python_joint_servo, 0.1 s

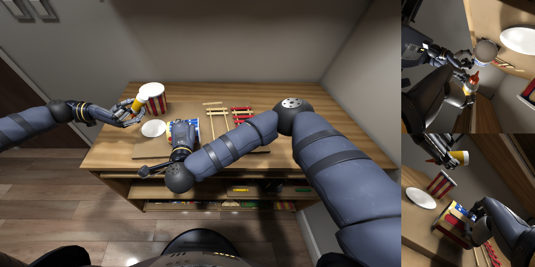R joints 83 2 -111 117 3 -110 104, 479 75 101, 66 -5 -75, 75 15 65, 5, tips 18 33 106, 18 60 108, 6 45 62, -10 42 56, -22 42 51. L joints 75 74 -89 97 -6 59 -34, 522 226 193, 65 -75 15, 66 64 38, 29, tips 15 -23 125, 24 -67 125, 6 -69 126, -10 -43 55, -22 -42 50. Torso joints 634. Base. Head 1 50. Camera 127 2 521, 64 1 -77, 2 -100 0
right.servo_j([1.451, 0.032, -1.932, 2.037, 0.057, -1.928, 1.807])
right.gripper.move(0.005)
right.move_thumb(0.018, 0.033, 0.106)
right.move_index(0.018, 0.060, 0.108)
right.move_middle(0.006, 0.045, 0.062)
right.move_ring(-0.010, 0.042, 0.056)
right.move_little(-0.022, 0.042, 0.051)
left.servo_j([1.309, 1.300, -1.547, 1.696, -0.104, 1.035, -0.594])
left.gripper.move(0.029)
left.move_thumb(0.015, -0.023, 0.125)
left.move_index(0.024, -0.067, 0.125)
left.move_middle(0.006, -0.069, 0.126)
left.move_ring(-0.010, -0.043, 0.055)
left.move_little(-0.022, -0.042, 0.050)
torso.move(0.634)
base.move(0.000, 0.000, 0.000)
head.move(0.022, 0.873)

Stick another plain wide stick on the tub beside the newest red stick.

right.servo_j([1.450, 0.035, -1.934, 2.028, 0.058, -1.913, 1.803])
right.gripper.move(0.000)
right.move_thumb(0.018, 0.037, 0.104)
right.move_index(0.019, 0.056, 0.106)
right.move_middle(0.006, 0.044, 0.063)
right.move_ring(-0.011, 0.043, 0.056)
right.move_little(-0.021, 0.041, 0.052)
left.gripper.move(0.014)
left.move_thumb(0.016, -0.033, 0.123)
left.move_index(0.023, -0.062, 0.124)
left.move_middle(0.006, -0.064, 0.125)
head.move(0.020, 0.872)
